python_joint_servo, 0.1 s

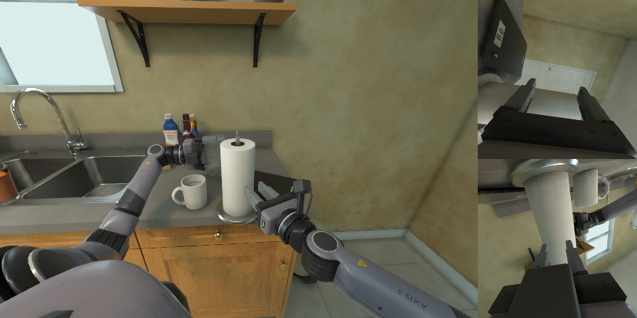R joints 73 -7 -90 79 -20 -17 -86, 444 284 1050, 36 93 0, -93 36 1, 34. L joints 18 46 28 81 -67 74 30, 503 468 1085, 74 -68 1, -1 1 100, 81. Torso joints 367. Camera 127 61 1323, 68 60 -43, 66 -75 0
right.servo_j([1.274, -0.119, -1.565, 1.379, -0.352, -0.293, -1.500])
right.gripper.move(0.034)
left.servo_j([0.312, 0.800, 0.485, 1.413, -1.164, 1.295, 0.518])
left.gripper.move(0.081)
torso.move(0.367)

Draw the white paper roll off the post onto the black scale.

right.servo_j([1.275, -0.123, -1.565, 1.374, -0.352, -0.292, -1.502])
left.servo_j([0.306, 0.798, 0.485, 1.425, -1.168, 1.285, 0.524])
